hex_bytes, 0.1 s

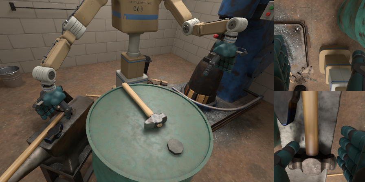R -418 618 576, 0 100 -1, -98 0 22, 98, tips 0 -64 180, 43 60 183, 14 60 183, -14 60 183, -43 60 183. L 543 352 791, 0 100 0, -86 0 -50, 156, tips 0 97 180, 43 -93 183, 14 -93 183, -14 -93 183, -43 -93 183. Camera 647, 5 58 81, 100 -9 0

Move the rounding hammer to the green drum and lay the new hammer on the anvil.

7FE8007F58008008007338007868008008008008008008008008008008008008007FA8027FB800800800000800800800800800800800800800800800800800800800
